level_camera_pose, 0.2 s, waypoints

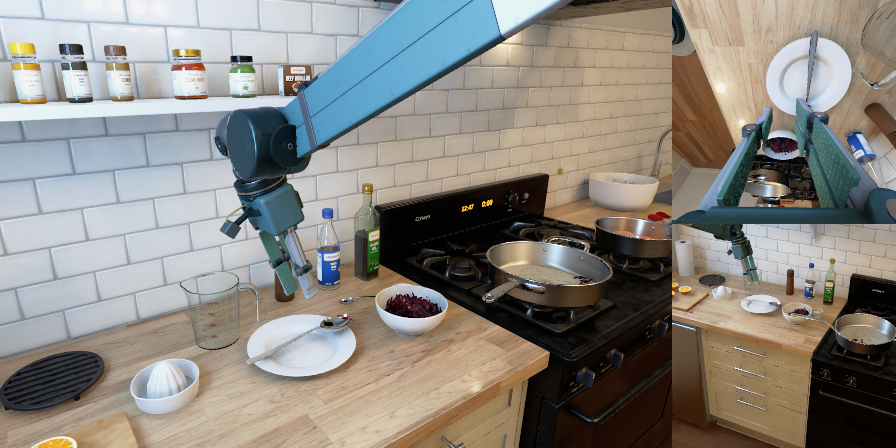R -71 371 779, 28 95 15, -57 3 82, 40. Camera 573, 0 31 95, 100 1 0
R482593445528595515443503582040

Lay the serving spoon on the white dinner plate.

R483591443529595515444504582040
